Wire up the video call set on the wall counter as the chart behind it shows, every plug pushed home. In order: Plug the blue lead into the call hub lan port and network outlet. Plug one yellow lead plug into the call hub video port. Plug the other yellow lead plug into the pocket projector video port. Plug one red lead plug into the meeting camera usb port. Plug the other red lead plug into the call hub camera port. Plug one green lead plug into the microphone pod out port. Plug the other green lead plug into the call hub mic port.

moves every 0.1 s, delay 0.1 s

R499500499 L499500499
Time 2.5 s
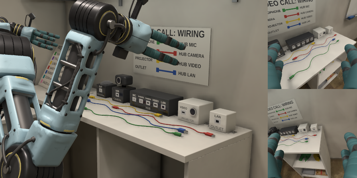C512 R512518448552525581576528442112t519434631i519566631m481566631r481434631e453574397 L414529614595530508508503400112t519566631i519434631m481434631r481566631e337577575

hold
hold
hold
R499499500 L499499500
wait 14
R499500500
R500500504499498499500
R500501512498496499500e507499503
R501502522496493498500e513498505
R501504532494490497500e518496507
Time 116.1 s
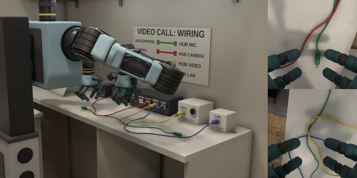C512 R491593590501600502559498581035t519474610i519526610m481526610r481474610e527551524 L445603648500600501436501423035t519526610i519475610m481474610r481526610e374562670

L498500498
hold
L499500499
hold
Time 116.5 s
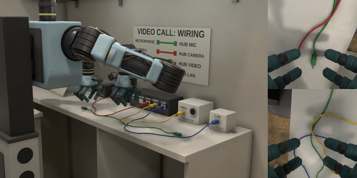C512 R491593590501600500561500580035t519474610i519526610m481526610r481474610e527551524 L445603648500600500438500421035t519526610i519475610m481474610r481526610e373561671

hold
hold
hold
L499500500
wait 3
L498503499500502500500t500496499i500504499m500504499r500496499
L496507499500505500500
L494512498500506500500t500496499
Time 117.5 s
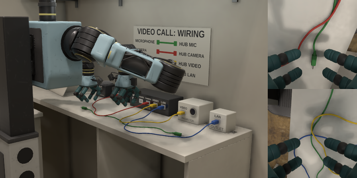C512 R491593590500600500560500580035t519474610i519526610m481526610r481474610e527551524 L444604648500600500436500423029t519522609i519477609m481477609r481523609e373561671

L494516498500507500500t500499499r500499499
L495521498t500496498i500506497m500506497r500494497
L496526499500504500500t500498500i500503500m500503500r500497500
L498525499t500496498i500506497m500506497r500494497
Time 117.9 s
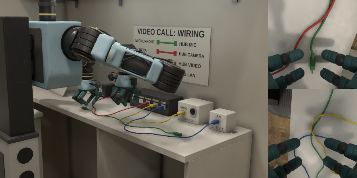C512 R491593590501600500560500580035t519474610i519526610m481526610r481474610e527551524 L443610647500600500432500426022t519519608i519481608m481481608r481519608e370562670

L498522500t500501501i500499501m500500501r500501501
L499514499t500500501i500499501r500501501
hold
Lt500500501
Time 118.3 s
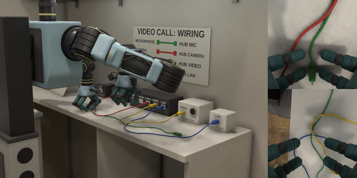C512 R491592589501600500560500580035t519474610i519526610m481526610r481474610e527551524 L443615647500600500432500427021t519519608i519482608m481482608r481519608e370562669

Lt500496501i500504501m500504501r500496501
hold
Lt500496501i500504501m500504501r500496501
Lt500496501i500504501m500504501r500496501
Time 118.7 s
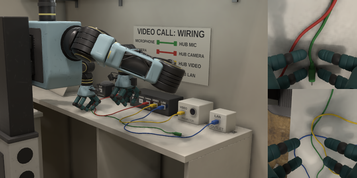C512 R491593589501600500560500580035t519474610i519526610m481526610r481474610e527551524 L443615647500600500431500427013t519515608i519485608m481485608r481515608e369563669

Lt500496501i500504501m500504501r500496501
Lt500496501i500504501m500504501r500496501
Lt500495500i500505500m500499500r500501500
Lt500495500i500505500r500501500
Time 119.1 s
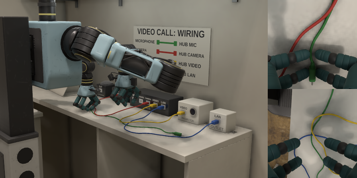C512 R491593589501600500561500580035t519474610i519526610m481526610r481474610e527551524 L443615647500600500432500427002t519509609i519491609m481488609r481513608e370563669

Lt500495500i500505500
Lt500496501i500504501m500499501
Lt500496501i500504501
Lt500498498i500504497m500504498r500496498
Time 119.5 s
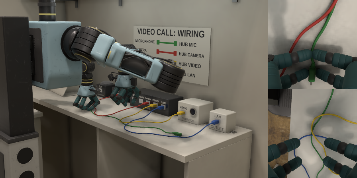C512 R491592589501600500560500580035t519474610i519526610m481526610r481474610e527551524 L443615647501600500432500427000t519506610i519492610m481486609r481514609e369562669

Lt500492493i500513490m500513491r500487491
Lt500488488i500519482m500519483r500481484
Lt500487487i500520480m500519482r500480482
Lt500487488i500519481m500519483r500481483
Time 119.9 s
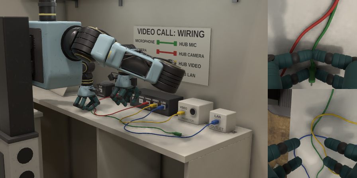C512 R491593590501600500561500580035t519474610i519526610m481526610r481474610e527551524 L443615647500600500432500427000t519505607i519494607m481489607r481510607e369563669

Lt500487489i500519482
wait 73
R497501502 L496493500
R494502504 L491486502
R492503506 L479483507500501500500
R491503507 L467486514500502500500
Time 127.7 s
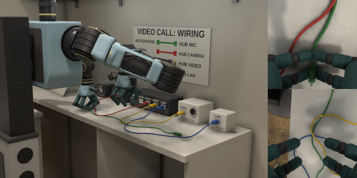C512 R490593591501600500561500580035t519474610i519526610m481526610r481474610e527552525 L441612648500600500431500427000t519505608i519494608m481489607r481510607e367560669

R489504509 L458490524
R487505510500499501500 L455492533500503501500
R486506512 L455492538500503501500
R485506513 L455492540500503500500
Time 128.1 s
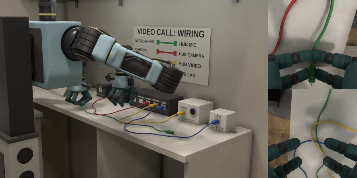C512 R487594593500600500560500580035t519474610i519526610m481526610r481474610e526553530 L429610655500600500430500429000t519505608i519494608m481489607r481510607e353546670

R484507514 L453493538501503500500
R483507514 L450493535
R482507515 L447493531500502501500
R481507516501499500500e495501524 L445493527500502501500e480429477
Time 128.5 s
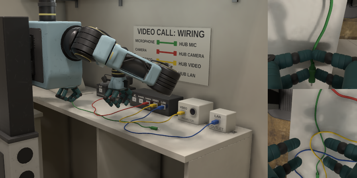C512 R482597598500600499560501580035t519474610i519526610m481526610r481474610e524556537 L414608667500600500428500431000t519505608i519494608m481489607r481510607e342523667

R481507516e497495525 L444494522500502500500
R482507515e496495524 L442495518
R484506514e495498521 L440495513500501500500
R485506512 L439496509
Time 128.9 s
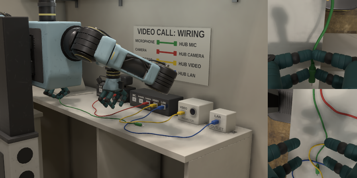C512 R476599603500600499559500581035t519474610i519526610m481526610r481474610e523555544 L397607674500600500426500433000t519505608i519494608m481489607r481510607e338503658

R486506511 L439496505
R487505510 L440498504
R489504509 L445498511
R491504507 L452498519
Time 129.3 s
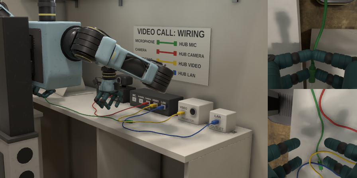C512 R472601607500600500559500581035t519474610i519526610m481526610r481474610e520556549 L378606676500600500426500433000t519505608i519494608m481489607r481510607e337491649

R492503506 L463499522
R493503505500499500500 L473499520
L483499513
hold
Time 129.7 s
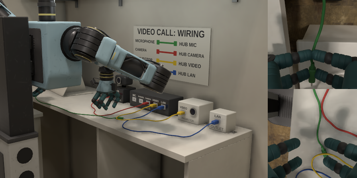C512 R469602609500600500559500581035t519474610i519526610m481526610r481474610e519557552 L367606683500600500426500433000t519505608i519494608m481489607r481510607e335491647

hold
R500500499
hold
hold
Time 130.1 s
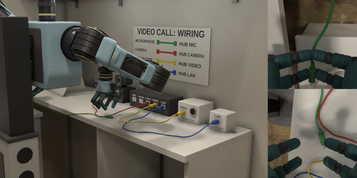C512 R469602610500600500558500581035t519474610i519526610m481526610r481474610e518557552 L365606684500600500426500433000t519505608i519494608m481489607r481510607e335491647

hold
R499501502501497500500t500504499i500496499m500496499r500504499
R498502504501494500500
R497503507500491500500
R496503508500490500500t500504500i500496500m500495499r500504500
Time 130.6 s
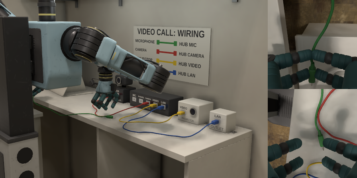C512 R469603611500600500553500585028t519478609i519522609m481522610r481478609e518557553 L365606684500600500426500433000t519505608i519494608m481489607r481510607e335491647

R496504508500489500500t500504498i500495497m500494497r500505497
R496504508501489500500t500502500i500497500m500497500r500503500
R496504508501489500500t500504498i500494497m500494497r500506497
R496505508501490500500t500500501i500500501m500501501r500500501
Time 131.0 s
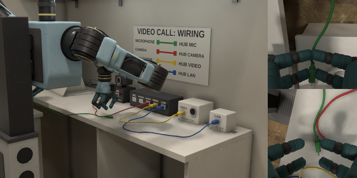C512 R467604614500600500543500590018t519482608i519517607m481517608r481483607e517556556 L365606684500600500426500433000t519505608i519494608m481489607r481510607e335491647

R497510507500491500500
R497515506500493500500
R498520503500495500500
R499521500
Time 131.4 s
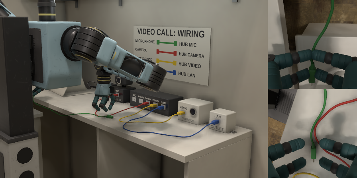C512 R467609617500600499536501593021t519481609i519518609m481519609r481481609e515557558 L365606684500600500426500433000t519505608i519494608m481489607r481510607e335491647

R498515495
R496509490
R495503486
R495501486
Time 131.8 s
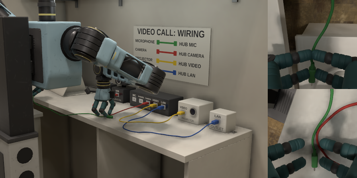C512 R466612615500600500535500594021t519481609i519519609m481519609r481481609e515559556 L365606684500600500426500433000t519505608i519494608m481489607r481510607e335491647

R499502490
R502505496
R504508499
R503510499
